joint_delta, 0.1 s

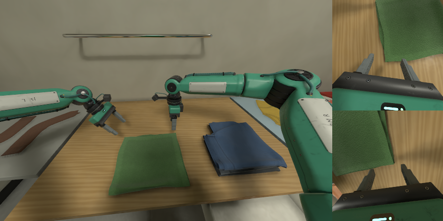R joints 108 27 -105 94 110 -84 -23, 582 -90 877, -9 1 -100, 99 -6 -9, 68. L joints 118 50 -122 102 -45 57 104, 577 185 886, -3 -55 -83, -94 30 -16, 70. Torso joints 460. Base. Head -6 34. Camera 143 -8 1268, 82 -8 -57, -10 -99 0

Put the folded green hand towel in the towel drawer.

R515517493552496519590514 L483481530485469545358511 B500500500 E500500
